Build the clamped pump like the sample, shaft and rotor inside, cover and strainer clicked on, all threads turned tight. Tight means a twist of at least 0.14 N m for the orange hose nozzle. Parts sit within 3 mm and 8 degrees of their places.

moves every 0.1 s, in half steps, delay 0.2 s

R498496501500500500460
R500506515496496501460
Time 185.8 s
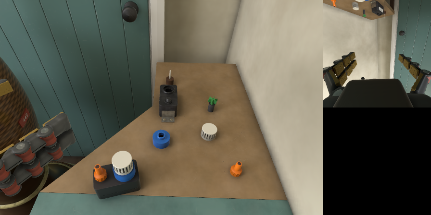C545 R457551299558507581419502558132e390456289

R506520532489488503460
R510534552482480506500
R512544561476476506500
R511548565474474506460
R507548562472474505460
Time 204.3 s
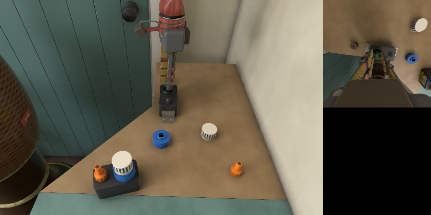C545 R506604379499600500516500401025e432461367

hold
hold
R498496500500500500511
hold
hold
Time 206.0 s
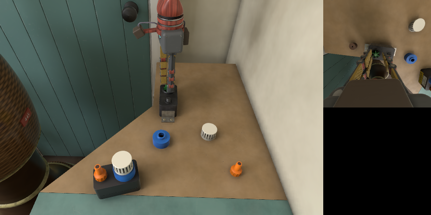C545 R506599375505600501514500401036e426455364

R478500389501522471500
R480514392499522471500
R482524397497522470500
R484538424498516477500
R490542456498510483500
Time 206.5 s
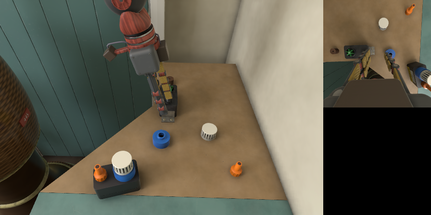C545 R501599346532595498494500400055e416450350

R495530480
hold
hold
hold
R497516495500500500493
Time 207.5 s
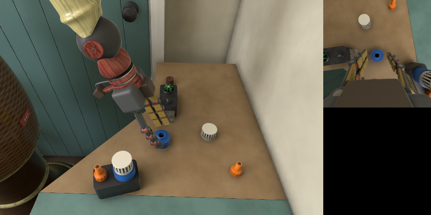C545 R499615337540591495487500401064e422459346

Re461528507
R498496500500502498460
R500498500500500500460
R498498500500500500460
R498496500500500500460
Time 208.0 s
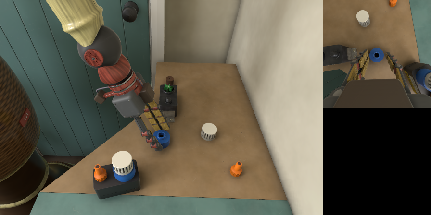C545 R499616337541591495487500401049e422460346

R496496499500500500490
R499496498500500500490
R499496498500500500490
hold
hold
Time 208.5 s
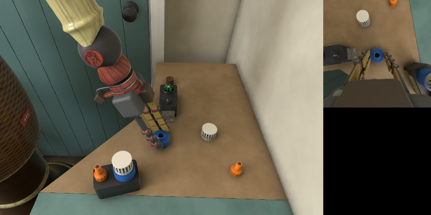C545 R499616337541591495487500401046e422460346

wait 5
R500496502
hold
hold
hold
R498470501
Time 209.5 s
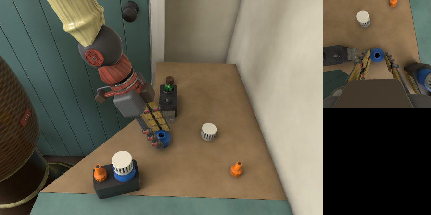C545 R499615337541591495487500401046e422460347

R498444508498498500500
R502432523498496500500
R504434540500492500500
R508442549500490500500
R507456555500490500500
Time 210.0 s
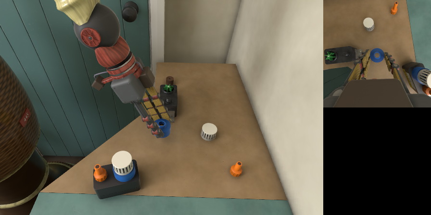C545 R500601343542591496492500400046e415452350

R506466557500490500500
R507470555500490500500
R505478547502490500500
R502486540502492500500
R503490536502492500500
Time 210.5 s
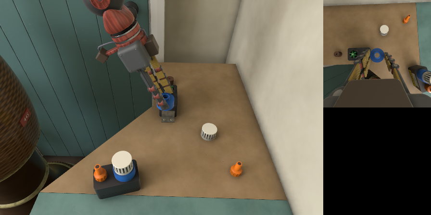C545 R502594356541591500500499400046e410447356

R504488534500492500500
R503488536500494500500
R506490557500490498500
R509496579500486498500
R507510570500486500500
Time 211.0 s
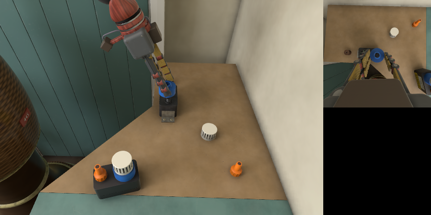C545 R503592370541591503509500400046e410447360

R503522544
R500520518502496500500
R499506504502498499500
hold
R497496497
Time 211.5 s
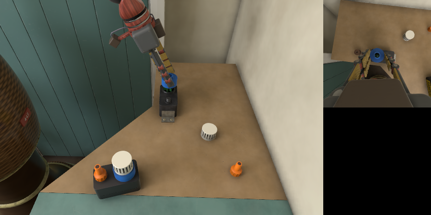C545 R505596379541591506514500401046e414450365

hold
R497510497
R495524495
R495530495
R497526497
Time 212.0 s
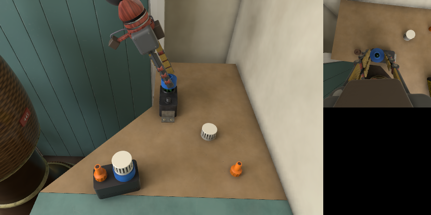C545 R504599378541591506514500401046e415451365

R496522499
R496522499
R496520499
hold
R496510499
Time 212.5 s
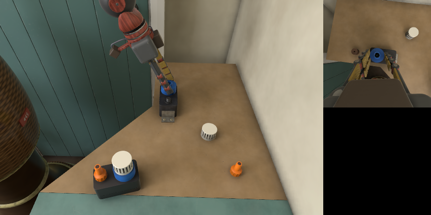C545 R504603378542590506514500401046e418454365

R496498499
R496494499
hold
hold
R496496499
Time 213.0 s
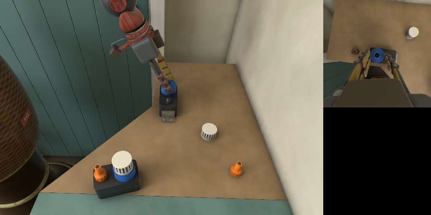C545 R504603378541591506514500401046e417454365

R496496499500500500510
R496498499500500500509
hold
hold
R499496498
hold
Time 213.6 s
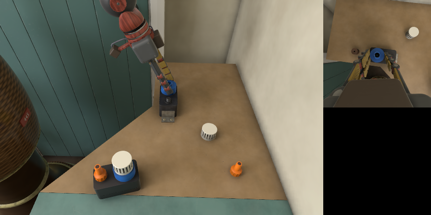C545 R504603378541591506514500401054e417454365

hold
hold
hold
R499470498
R501444494500502500505
R521432472500506498500
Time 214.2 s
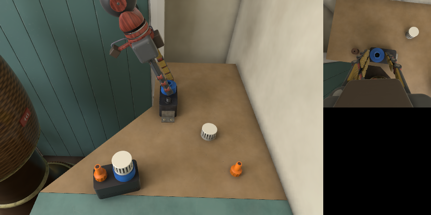C545 R504603378541591506514500401055e416452365

R540442446500510500500
R560466426500514500500
R568492416500516498500
R569514414500516498500
R566524416499514498500
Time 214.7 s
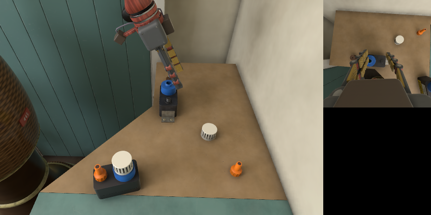C545 R514590366542591503506500400060e417450359

R562536418499512496500
R555546427499512496500
R537556450499508498500
R519554474499504498500
R504532491
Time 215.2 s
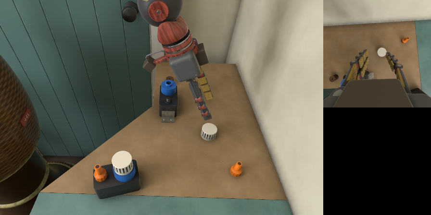C545 R532600345543590498494500400060e431463351

hold
R496494499
hold
R498502500500500500493
R498516500
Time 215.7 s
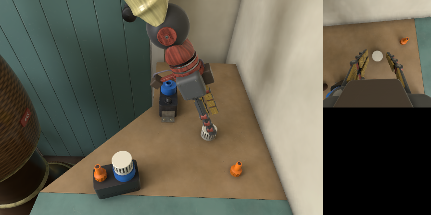C545 R533606343544590497493500400060e433466350

R499530498
R497536497
R496532499
R496516499
hold
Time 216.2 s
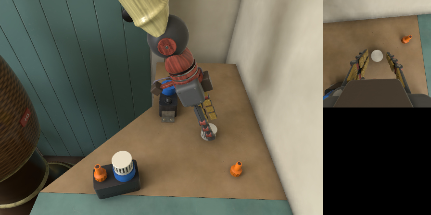C545 R533613343543590497493500400054e436471350

R498496500
R498496500500500498460
R498498500500500500460
R498496500500502500460
R498496500500500500460
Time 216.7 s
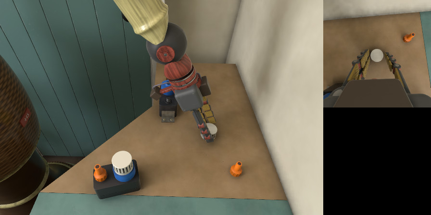C545 R533615343544590497493500400047e436471350

R498496500500500500490
R498498500500500500490
R498496500500500500490
hold
hold
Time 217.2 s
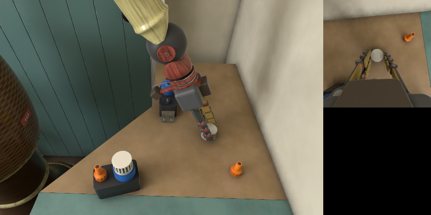C545 R533615343544590497493500400040e436471350

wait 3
R495468503
R492438508
R480416524500496500500
R463414542500492500500
R450422560500490500500
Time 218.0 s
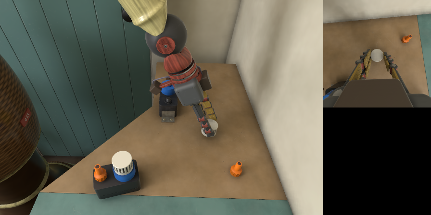C545 R532607344544590497493500400040e431464351

R443436572500488500500
R437454579500486502500
R434466583501486502500
R432480584501484502500
R435492579502484500500
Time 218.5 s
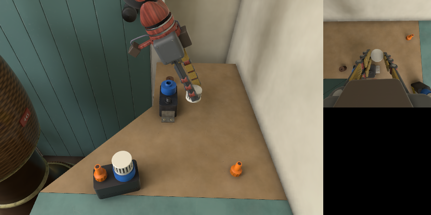C545 R517590362544590501504499400040e415449359

R450512560502488500500
R468526535501492502500
R486522515
R495506505
hold
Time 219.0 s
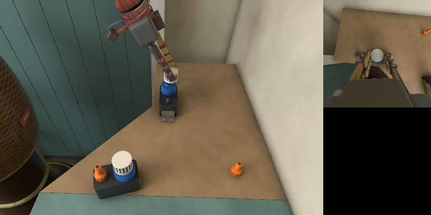C545 R505592378543590506514500401040e411448364

hold
hold
hold
R499512498
R497526497
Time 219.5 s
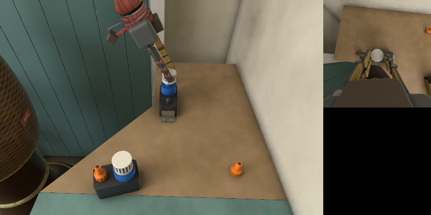C545 R505592378543590506514500401040e411447364

R495532497
R497526497
R496520499
R498518500500500502500
R498508500
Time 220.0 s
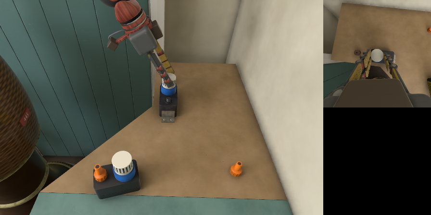C545 R504597378545589506514500401040e414450365

R496498499
R496496499
hold
hold
hold
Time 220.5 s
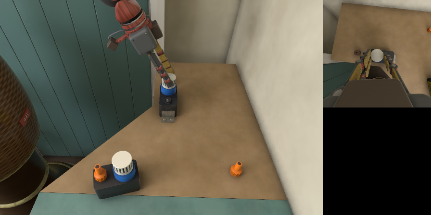C545 R504597378544590506514500401040e413450365

R499498498500500500510
hold
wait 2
R498498500
hold
hold
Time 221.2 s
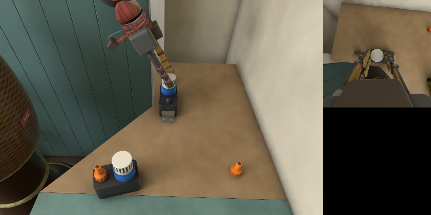C545 R504597378544590506514500401050e413450365

hold
hold
R499470498500500502500
R502444492499498504488
R518430469496496507500
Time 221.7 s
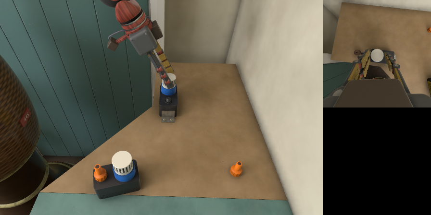C545 R504595378543590506514500401050e412449365

R535436443493496513500
R552454422492498515500
R559474412492500515500
R560490408492500515500
R561496406492498515500
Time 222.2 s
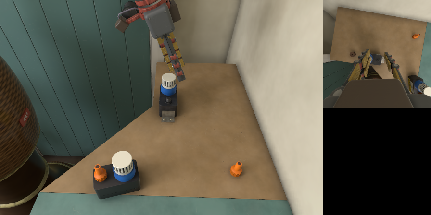C545 R514582363533594502517496402040e414446358

R558504407494498515500
R558510407494498515500
R556518409496496516500
R555524411497494514500
R556532415499494514500
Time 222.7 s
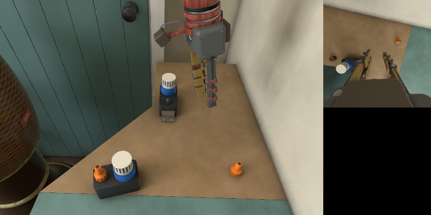C545 R531584338518598499521495402038e431459348

R553538418499494514500
R548550423499492514500
R542560432501492513500
R527562457500492508500
R511556480499492504500
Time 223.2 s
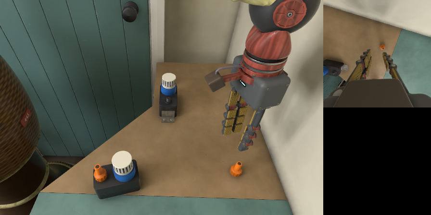C545 R546599315501600500529500404038e449485336

R501530496500496502500
hold
R497494503499500498500
R497496503
R498500501500500500485
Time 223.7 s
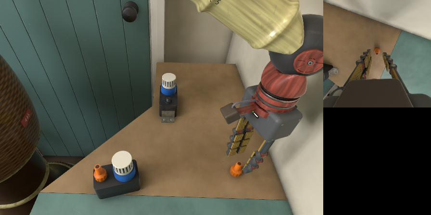C545 R547605314500600500532500405038e452493334

R500510502
R500522502
R497526503
R497522503
R498512501
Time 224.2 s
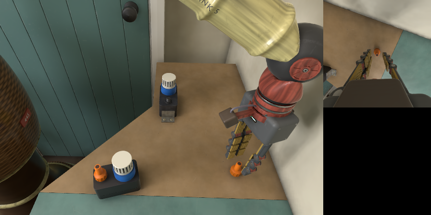C545 R548610314499600500532500405028e454497334

hold
hold
R495494503500500498477
hold
hold
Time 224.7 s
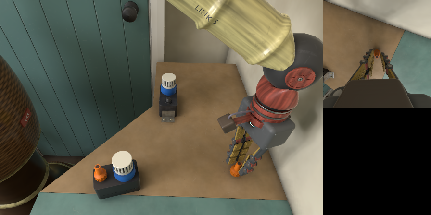C545 R548612314500600500532500405023e454498334

hold
hold
hold
R498496501
hold
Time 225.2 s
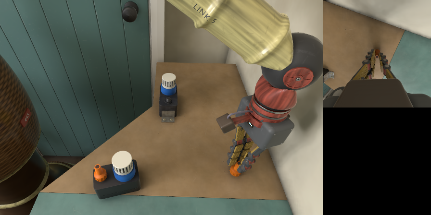C545 R548612314500600500532500405012e454497334

hold
hold
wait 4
R497496505
hold
hold
